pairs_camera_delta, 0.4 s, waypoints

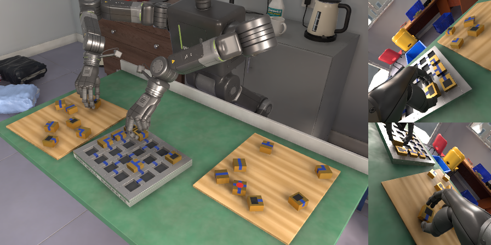R -350 -83 1308, 0 82 57, -20 55 -81, 44, tips 15 18 124, 24 77 125, 7 77 125, -10 40 66, -22 39 60. L -145 30 1114, 0 82 57, 71 -40 58, 30, tips 15 -24 124, 24 -69 125, 6 -69 125, -10 -43 56, -22 -42 51. Base. Camera 704, 0 -82 -57

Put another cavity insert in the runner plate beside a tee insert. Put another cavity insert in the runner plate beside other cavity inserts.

R: position x=+0 y=-1 z=+0 rotation rx=+0.0 ry=+0.0 rz=-0.1 grip=+1 thumb thumb_x=+0 thumb_y=+0 thumb_z=+0 index index_x=+0 index_y=+0 index_z=+0 middle middle_x=+0 middle_y=+0 middle_z=+0 ring ring_x=+0 ring_y=+1 ring_z=+0 little little_x=+0 little_y=+0 little_z=+0 | L: position x=+6 y=-28 z=-26 rotation rx=+0.0 ry=+0.5 rz=+0.2 grip=-15 thumb thumb_x=+3 thumb_y=-25 thumb_z=-7 index index_x=-2 index_y=+14 index_z=-4 middle middle_x=-1 middle_y=+11 middle_z=-4 ring ring_x=+0 ring_y=+0 ring_z=+0 little little_x=+1 little_y=+1 little_z=+0 | base forward=+0 left=+0 turn_left=+0.0
